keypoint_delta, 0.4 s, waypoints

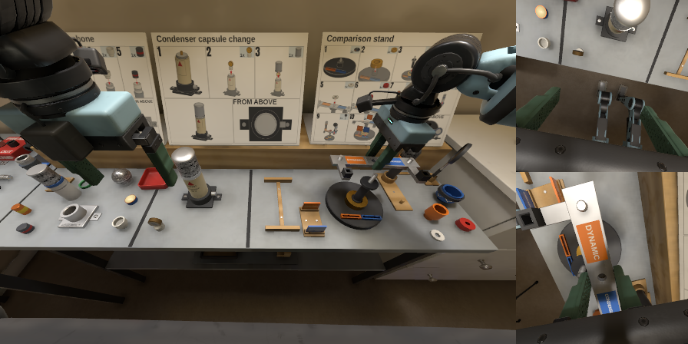R 290 299 304, -1 100 0, 5 0 100, 32. L -195 204 169, 0 100 0, 100 0 -2, 110. Base. Head 1 49. Camera 465, 0 75 66, 100 0 0

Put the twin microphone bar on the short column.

R499501494502500510501500490 L500500500 B500500500 E501500
